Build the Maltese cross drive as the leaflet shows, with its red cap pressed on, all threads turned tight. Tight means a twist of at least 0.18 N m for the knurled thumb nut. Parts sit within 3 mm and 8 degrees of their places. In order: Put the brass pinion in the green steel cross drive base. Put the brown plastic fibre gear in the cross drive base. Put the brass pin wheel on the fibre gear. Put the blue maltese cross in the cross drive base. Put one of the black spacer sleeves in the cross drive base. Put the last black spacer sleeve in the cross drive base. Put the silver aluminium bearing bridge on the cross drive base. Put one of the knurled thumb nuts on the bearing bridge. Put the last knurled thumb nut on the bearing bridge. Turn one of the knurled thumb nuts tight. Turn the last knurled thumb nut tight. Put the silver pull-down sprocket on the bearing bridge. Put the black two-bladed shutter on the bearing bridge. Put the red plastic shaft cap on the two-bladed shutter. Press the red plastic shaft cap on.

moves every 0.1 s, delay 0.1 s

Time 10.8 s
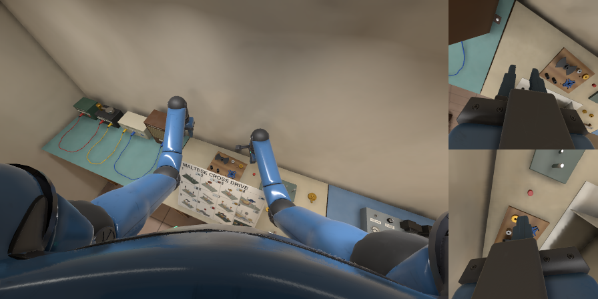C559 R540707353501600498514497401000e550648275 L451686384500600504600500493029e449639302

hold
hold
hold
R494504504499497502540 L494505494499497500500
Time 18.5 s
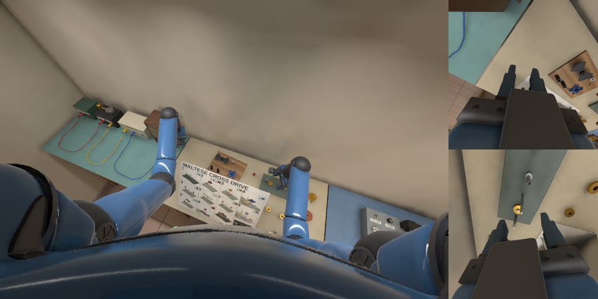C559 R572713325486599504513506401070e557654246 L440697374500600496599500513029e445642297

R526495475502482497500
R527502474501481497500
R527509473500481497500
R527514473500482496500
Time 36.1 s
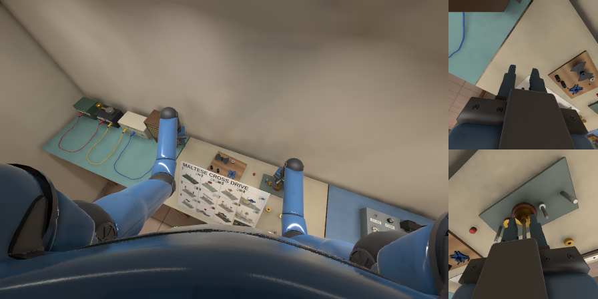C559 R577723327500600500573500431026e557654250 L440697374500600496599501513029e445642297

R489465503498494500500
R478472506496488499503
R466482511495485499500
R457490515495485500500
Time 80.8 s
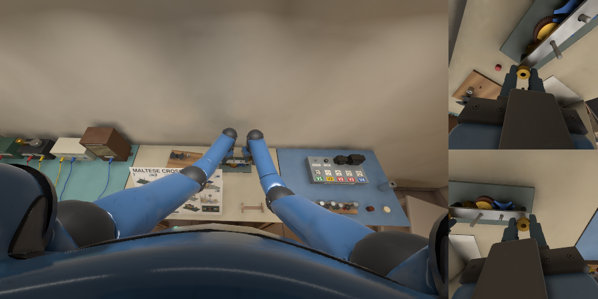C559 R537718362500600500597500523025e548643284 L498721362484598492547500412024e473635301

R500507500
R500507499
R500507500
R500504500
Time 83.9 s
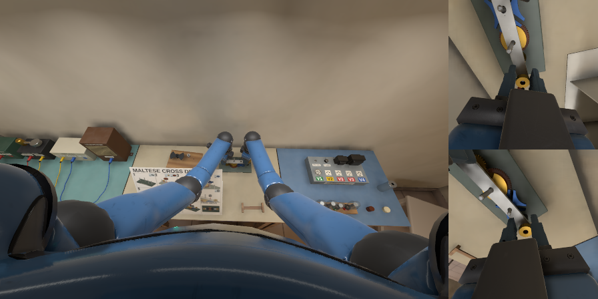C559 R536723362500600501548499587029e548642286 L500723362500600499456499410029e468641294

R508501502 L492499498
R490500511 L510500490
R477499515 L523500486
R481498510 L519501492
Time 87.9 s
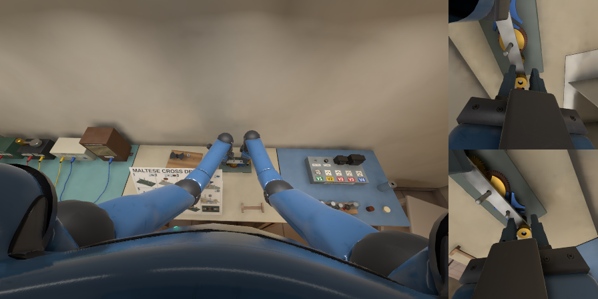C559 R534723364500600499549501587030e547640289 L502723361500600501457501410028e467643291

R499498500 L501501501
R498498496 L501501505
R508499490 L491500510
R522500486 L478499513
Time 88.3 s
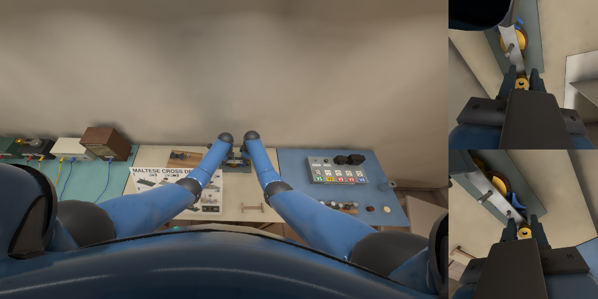C559 R534723363500600500549500587029e547641288 L502723361500600500457500410028e468642293

R521500490 L479499509
R510500500 L489499500
R493500510 L506500491
R478500515 L522500487
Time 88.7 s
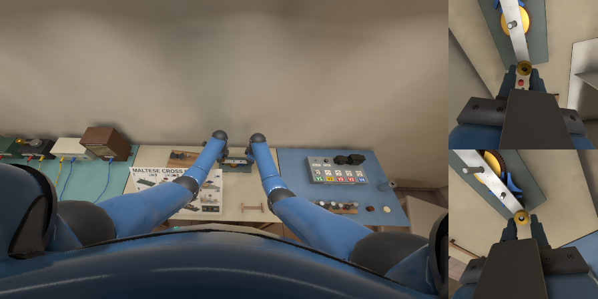C559 R541723360500600500549500587029e550644284 L495723364500600500457500410028e465642293

R479499512 L522500490
R489498501 L511500500
R506499491 L493500509
R522500485 L478499513
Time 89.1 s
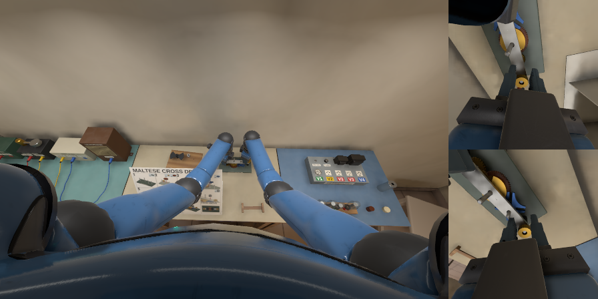C559 R534723363500600500549500587029e547641288 L502723361500600500457500410028e468641293

R522500490 L479499509
R511501500 L490499500
R493500510 L507500491
R478500515 L522500486
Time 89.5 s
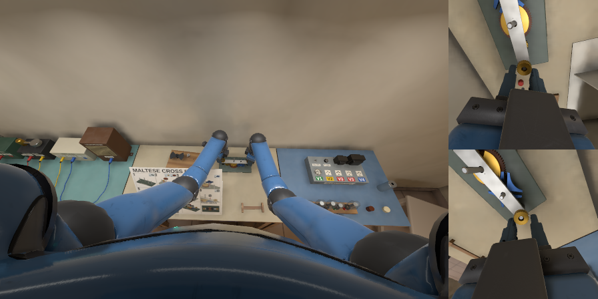C559 R541723360500600500549500587030e550644284 L495723364500600500457500410028e465642294

R479499512 L521500490
R489498501 L511501500
R506499491 L494500509
R522500485 L478499513
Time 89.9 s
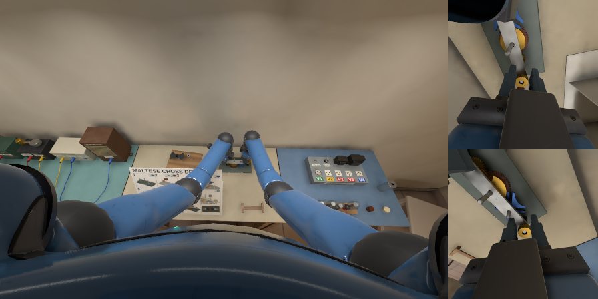C559 R534723363500600500549500587029e547641288 L502723361500600500457500410028e468642293

R522500490 L478499510
R511501500 L489498500
R493500510 L507499490
R478500516 L523500486
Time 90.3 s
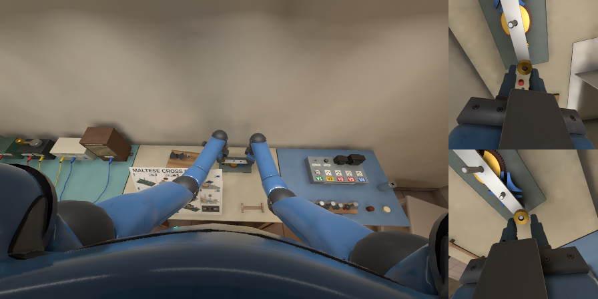C559 R541723360500600500549500587030e550644284 L495723364500600500457500410028e465642293

R478499512 L521501490
R489498501 L510501500
R507499491 L494500509
R522500485 L478499513
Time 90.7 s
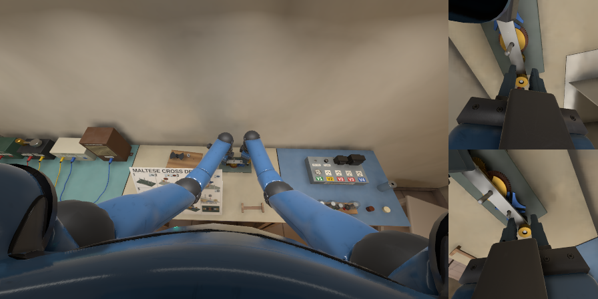C559 R534723363500600500549500587029e547641288 L502723361500600500457500410027e468642293

R521500490 L478499510
R511500501 L489499500
R493500510 L507500491
R478500516 L523500487
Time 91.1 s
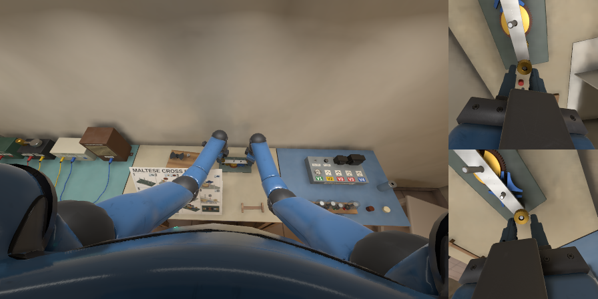C559 R541723360500600500549500587030e550644284 L495723364500600500457500410028e465642294

R478499512 L522501490
R489498501 L511501500
R507499491 L494500509
R522500486 L478499513
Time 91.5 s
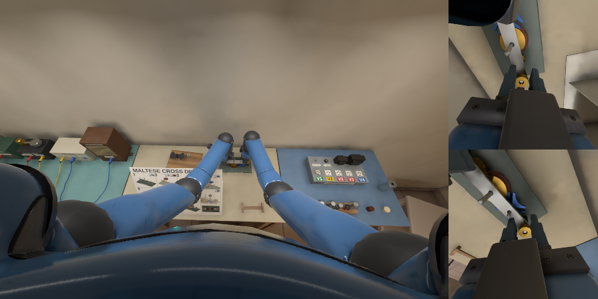C559 R534723363500600500549500587029e547641288 L502723361500600500457500410028e468642293

R521500490 L478498510
R510500501 L488499500
R493500510 L506501491
R478500516 L522501486
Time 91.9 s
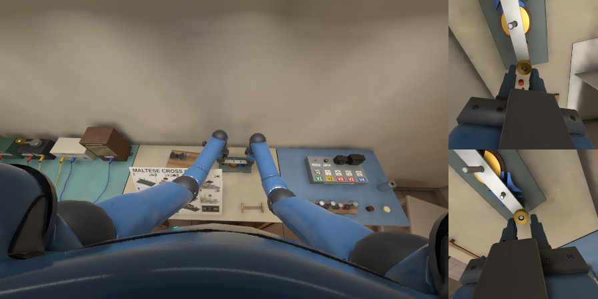C559 R540723360500600500549500587030e550644284 L495723364500600500457500410028e465642294

R478499513 L522501490
R489499502 L512501499
R506500491 L494500509
R521500485 L478499513
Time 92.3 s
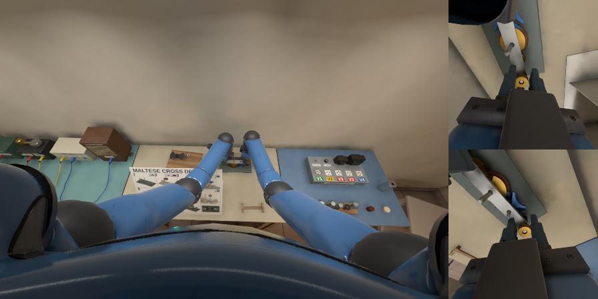C559 R534723363500600500548500587029e547641288 L502723361500600500457500410028e468642293

R522500489 L478498510
R511501500 L488499500
R493500510 L506500490
R478499516 L522501486
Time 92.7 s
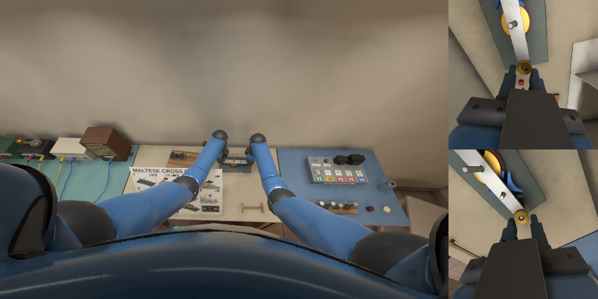C559 R541723360500600500549500587030e550644284 L495723364500600500457500410028e465642294

R478498512 L522501490
R489498501 L511501499
R506499491 L494500509
R522500486 L478499513
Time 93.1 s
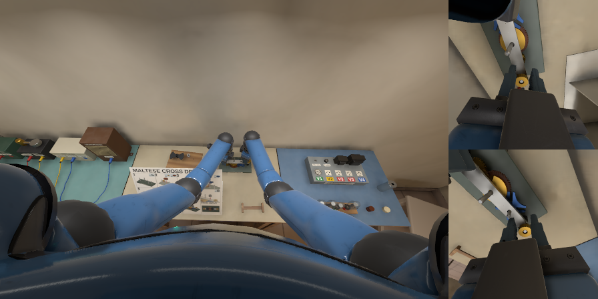C559 R534723363500600500549500587029e547641288 L502723361500600500457500410027e468642292

R522501489 L478499509
R511501500 L488499500
R499500507 L501500493
R490499509 L510500492
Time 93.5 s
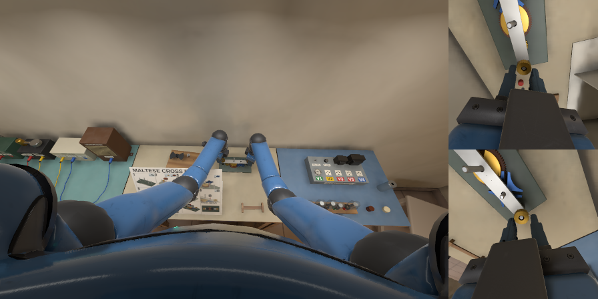C559 R541723360500600500549500587030e550644284 L495723364500600500457500410029e465642294

R489498508 L510500493
R493497504501500500471 L506500497499501500472
R497498501 L503501500
R498500500 L501501500500500500500
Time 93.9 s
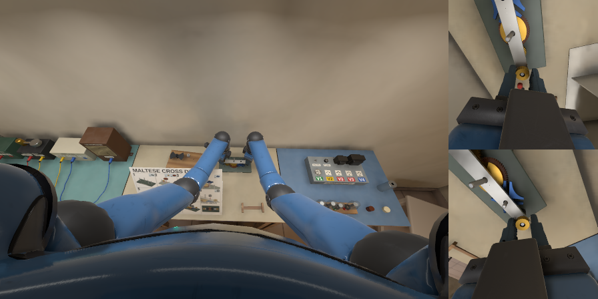C559 R537723362500600499548500588029e548642286 L498723363500600500457500410027e466642293

hold
hold
hold
hold
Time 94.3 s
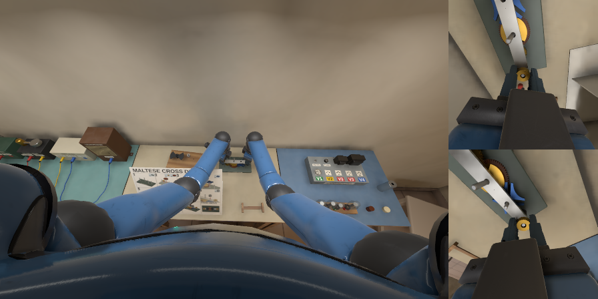C559 R537723362500600499548500588025e548642286 L499723363500600500457500410024e467642293

hold
R500500500501520500500 L500500500500520500500
R500500500501541500500 L500500500500541500500
R500500500500549500500 L500499500500549500500
R500500500500546500500 L500499500500546500500
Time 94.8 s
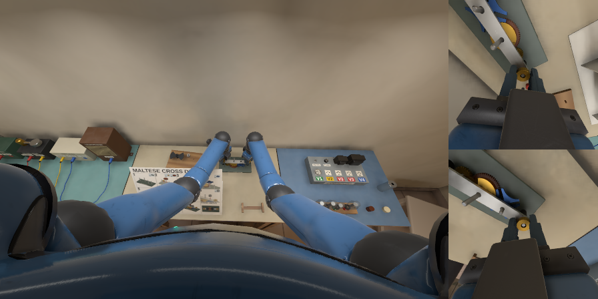C559 R537723362500600500578500563026e548642286 L499723363500600500426500433025e467642293

R500500500500528500500 L500499500500528500500
R500500500500510500500 L500500500500510500500
hold
hold
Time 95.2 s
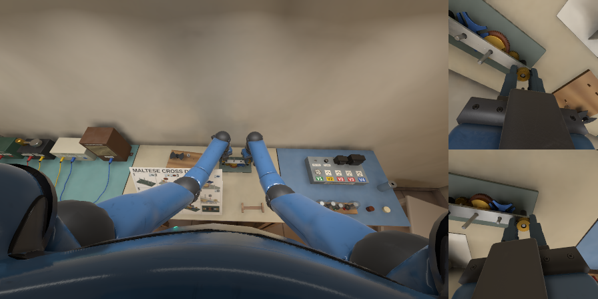C559 R537723362500600500594500534025e548642286 L499723363500600500408500461024e467642293

R500500499
hold
R500500499500505500500 L500500499500505500500
R500500499500513500500 L500500499500513500500
R500500499500514500500 L500500500500514500500
R500500500500508500500 L500500500500508500500
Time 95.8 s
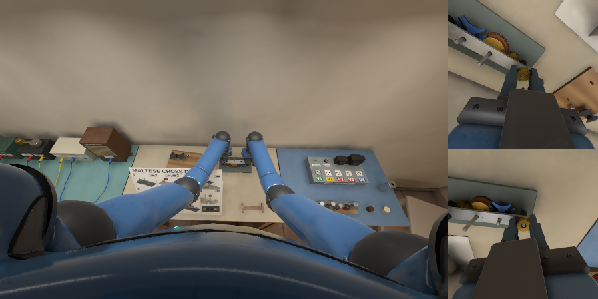C559 R537723362500600500597500526025e548642286 L499723363500600500405500469024e467642293

R500500500
hold
hold
R500500500500516500500 L500500500500516500500
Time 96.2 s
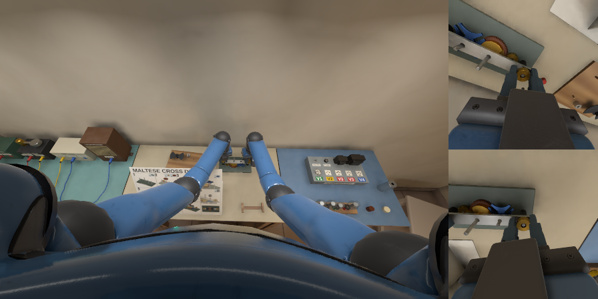C559 R537723362500600500598500520025e548642286 L499723363500600500403500475024e467642293

R500500500500529500510 L500499500500529500510
R500499500500521500500 L500499500500522500500
R500499500500508500500
hold
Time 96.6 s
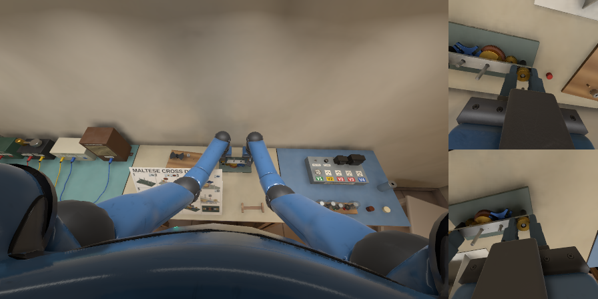C559 R537723362500600500600500492025e548642285 L499723363500600500400500503024e467642293

hold
hold
R500497500 L500497500
R500489499 L500489500500498500500
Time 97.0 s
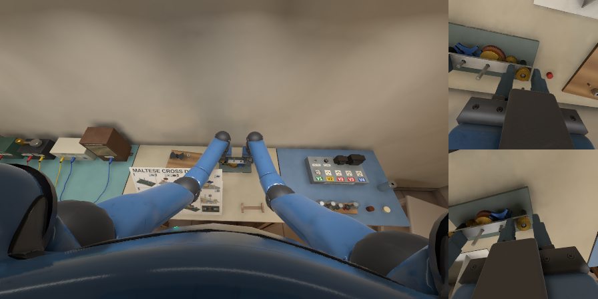C559 R537723362500600500600500492035e548642286 L499723363500600500400500503034e467642293

R502480499500500500525 L499481500500496500500
R513478497 L494479500500491500500
R526481495500501499500 L489481501500485500500
R537490494 L484485504500483500500
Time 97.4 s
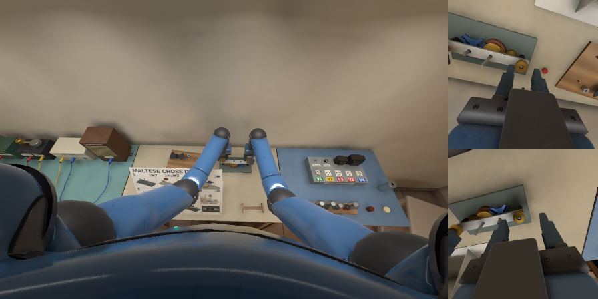C559 R541715361500600500600500491060e550644283 L497715363500600500400500493034e466643291

R545498493 L481488506500482500500
R548505493 L480492505500482500500
R546508494 L479494505500483500500
R537509496500499500500 L478496505500483500500
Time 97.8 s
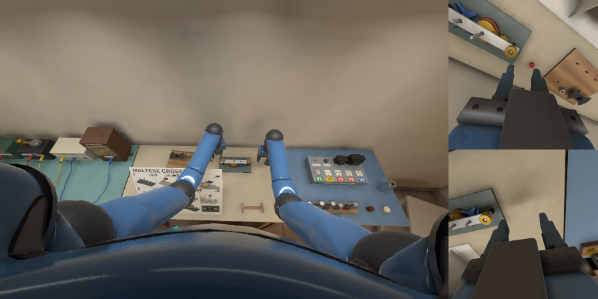C559 R561714358501600500600499491060e556646279 L489710365501600500406501466034e462644290

R525508497 L479496506500482500500
R512504499500500500500 L479498506500482501500
L480499506500483501500
R500500500 L481500505500483500500
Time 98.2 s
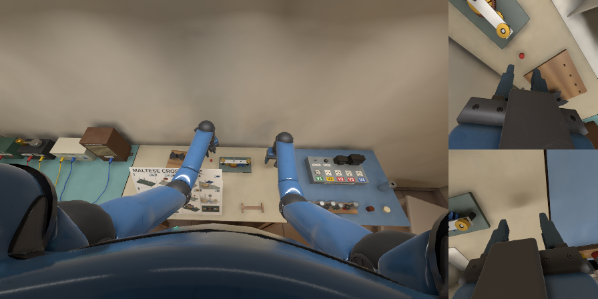C559 R570717357500600500600500491060e560646279 L479709368500600500419500442034e459644291

L481501505500482500500
L481501504500482500500
L481501505500483500500
L482502505500483500500
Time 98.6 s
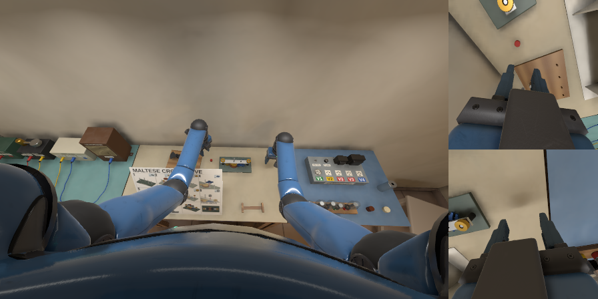C559 R570717357500600500600500491060e560646279 L471709370500600500437500422034e456644292

L482503505500482500500
L481504505500482500500
L480504505500483500500
L479505505500483500500
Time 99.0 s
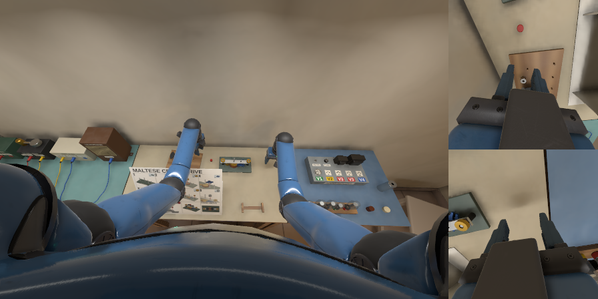C559 R570717357500600500600500491060e560646279 L463711373500600500461500408034e453644293

L479507505500483500500
L479508505500482501500
L479509505500482501500
L479511505500483500500
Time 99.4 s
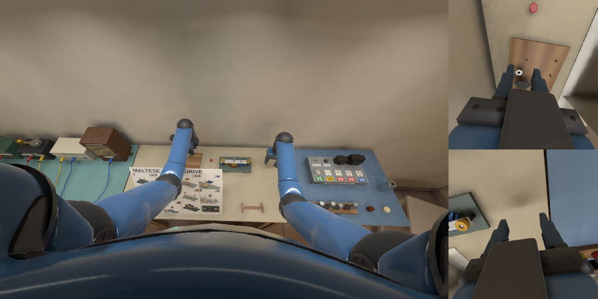C559 R570717357500600500600500491060e560646279 L453714375500600500487500401034e450642296

L480513505500483500500
L484516505500483500500
L487518503500484500500
L492515502501488500500
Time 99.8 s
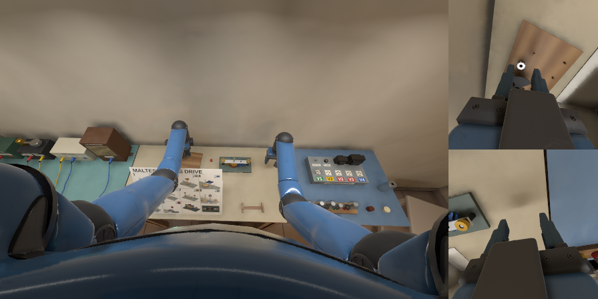C559 R570717357500600500600500491060e560646279 L445721377500600500513499401034e447640300

L497510501501493500500
L499505500500497501500
hold
L500499500500500500500
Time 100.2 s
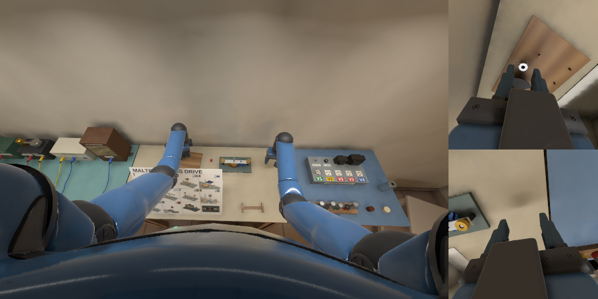C559 R570717357500600500600500491060e560646279 L444725378500600500523500403034e446638303

L500499500
L500501500
L500510499
L500518500
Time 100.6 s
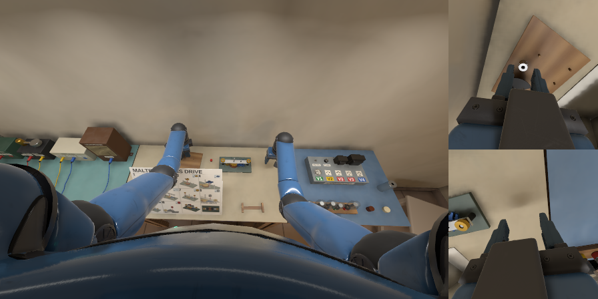C559 R570717357500600500600500491060e560646279 L444726378500600500523500403034e446638303

L500519499
L500515500
L500509500
hold
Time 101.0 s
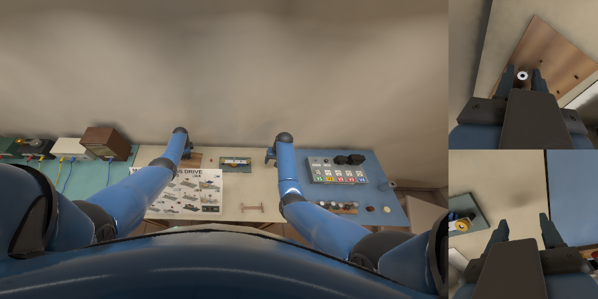C559 R570717357500600500600500491060e560646279 L444733377500600500523500403034e446634308

hold
L500499499500500500465
hold
L500500500
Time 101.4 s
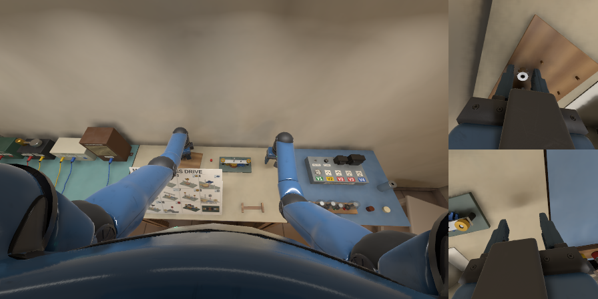C559 R570717357500600500600500491060e560646279 L444734377500600500523500403034e446634309

hold
hold
hold
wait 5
L500499499
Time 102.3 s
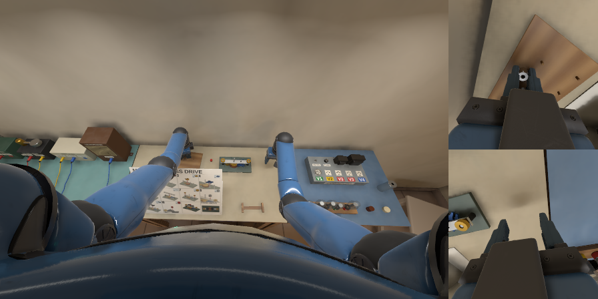C559 R570717357500600500600500491060e560646279 L444734377500600500523500403018e446633309

hold
hold
hold
L500489500
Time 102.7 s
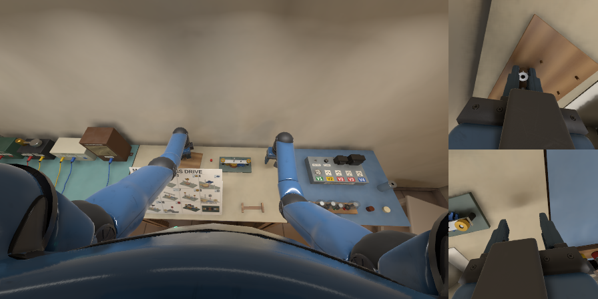C559 R570717357500600500600500491060e560646279 L444734377500600500523500403018e446634309

L503478500500499500500
L516474496499496500500
L530474493499494500500
L540479492499495500500
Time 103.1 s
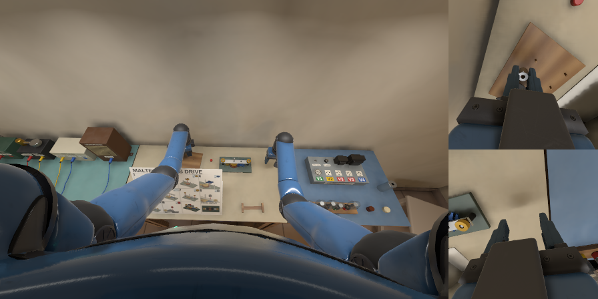C559 R570717357500600500600500491060e560646279 L449725376500600499527500404018e447638302

L546484491499496499500
L548487491499496499500
L548489491500497500500
L548489492500498500500
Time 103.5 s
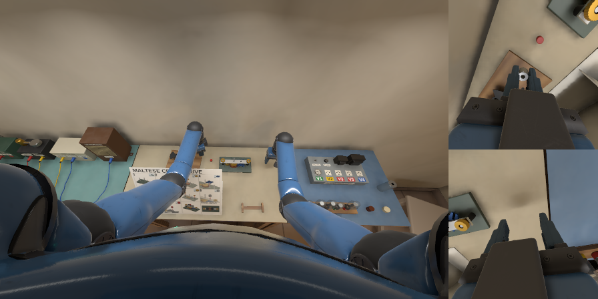C559 R570717357500600500600500491060e560646279 L468718373500600499533499406018e454642297

L548488491500499499500
L548486491501499499500
L547486491
L547488491501499500500
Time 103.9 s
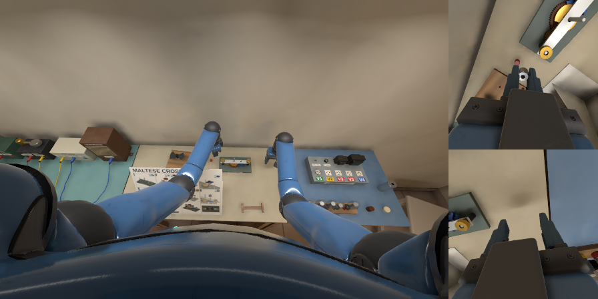C559 R570717357500600500600500491060e560646279 L490712369500600500535500406018e462642294

L548490491500498500500
L548495491500497500500
L548500491500496500500
L545508491500495499500
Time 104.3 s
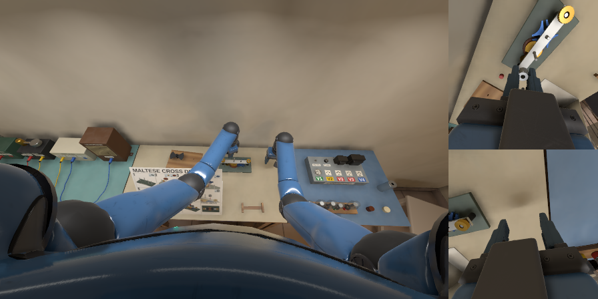C559 R570717357500600500600500491060e560646279 L511709365500600500538500408018e471639295

L540514493500494499500
L527516495500494500500
L512514498500495500500
L503509499
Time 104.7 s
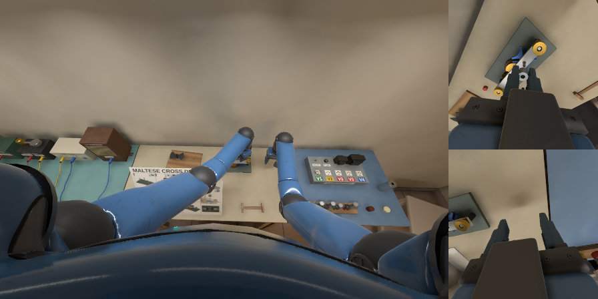C559 R570717357500600500600500491060e559646279 L525715362499600500546500411018e481633299

hold
hold
hold
L500500501
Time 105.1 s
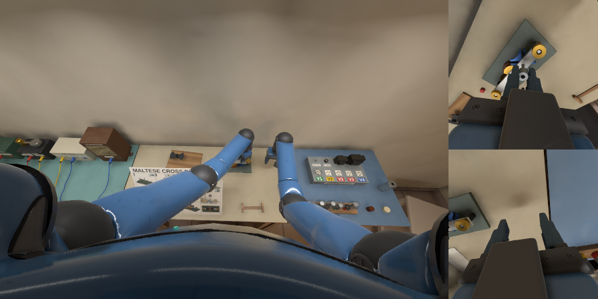C559 R570717357500600500600500491060e560646279 L526717362500600500547500412018e482632300

L500502501
L500504501
L500505500
L500506500
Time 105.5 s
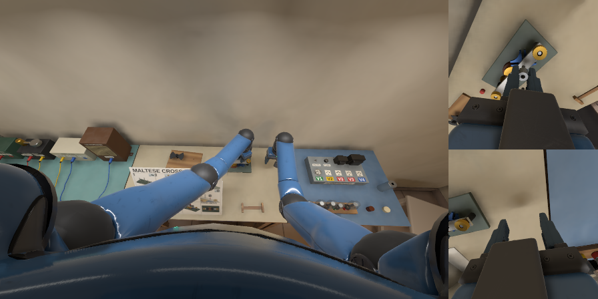C559 R570717357500600500600500491060e560646279 L526718362500600500547500412018e483631301

L500506500
hold
hold
hold
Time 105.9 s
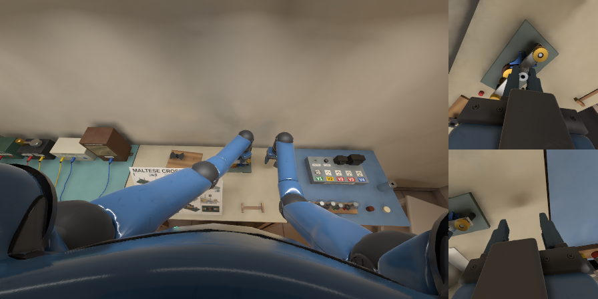C559 R570717357500600500600500491060e560646279 L526720362500600500547500412018e483630302

L500505500
L500509500500500500510
L500507500
hold
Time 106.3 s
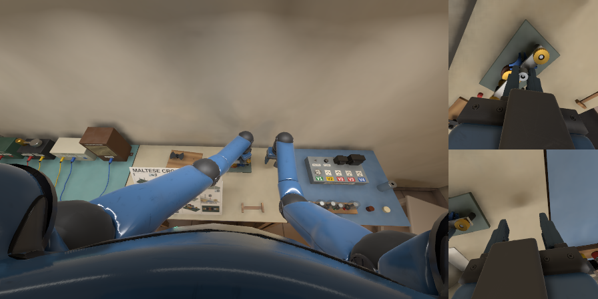C559 R570717357500600500600500491060e560646279 L526722362500600500547500412018e485628304

hold
hold
hold
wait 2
L499489500
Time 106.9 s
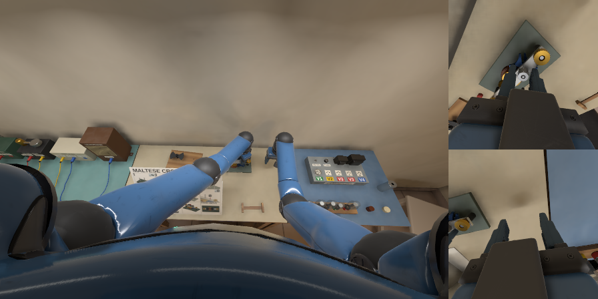C559 R570717357500600500600500491060e560646279 L526723362500600500547500412028e485627304

L497477500500498499500
L485472503501495499500
L471473506501492499500
L459480509500491500500
